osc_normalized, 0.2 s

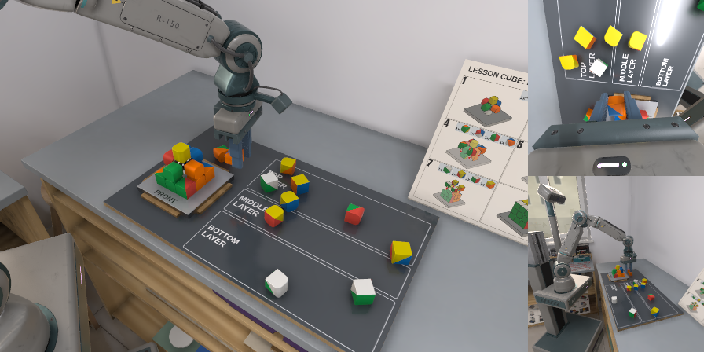R 524 160 891, 1 0 -100, -72 -69 -1, 28. Camera 325 -405 1351, 31 70 -65, 92 -40 1

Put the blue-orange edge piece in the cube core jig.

[-0.162, 0.158, 0.013, 0.009, -0.002, -0.208, 0.99]
